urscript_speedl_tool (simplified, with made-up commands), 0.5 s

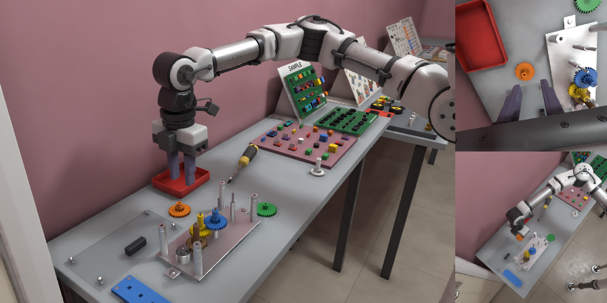R -94 375 638, 1 100 0, 81 0 -58, 32. Base. Camera 1275, 0 44 90, 100 -1 0

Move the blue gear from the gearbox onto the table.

speedl(in_tool([-0.049, 0.191, 0.005, 0.00, 0.00, 0.00]), a=5)
rq_move(180)
set_base([0.000, 0.000, 0.000])
